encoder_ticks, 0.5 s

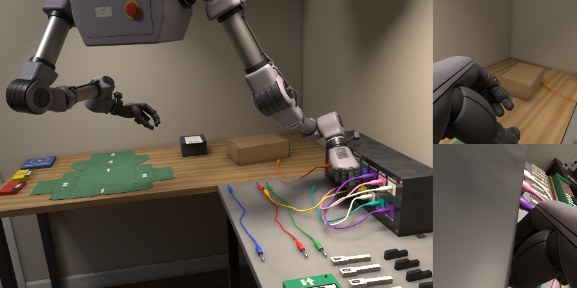R joints 1 25 59 1 -94 149, 227 -581 71, -3 -10 -99, -91 -41 7, 0, tips 14 38 124, 21 53 125, 5 51 126, -12 42 56, -28 40 51. L joints -43 5 135 52 -46 -11, 257 133 253, 10 -66 -75, -97 8 -21, 22, tips 15 -28 124, 22 -65 125, 5 -66 125, -11 -40 66, -27 -38 59. Torso joints 685. Base. Camera -987 -616 596, 89 36 -29, 36 -93 -6
2054,2337,2720,2064,975,3740,0,14,38,124,21,53,125,5,51,126,-12,42,56,-28,40,51,1554,2108,3579,2635,1528,1920,22,15,-28,124,22,-65,125,5,-66,125,-11,-40,66,-27,-38,59,685,0,0,2048

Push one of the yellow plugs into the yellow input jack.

2064,2342,2710,2062,982,3737,0,21,79,99,19,30,113,5,29,112,-12,42,56,-27,40,51,1558,2102,3578,2633,1523,1917,22,14,-29,125,22,-65,125,5,-67,125,-11,-40,66,-27,-38,59,685,0,0,2048
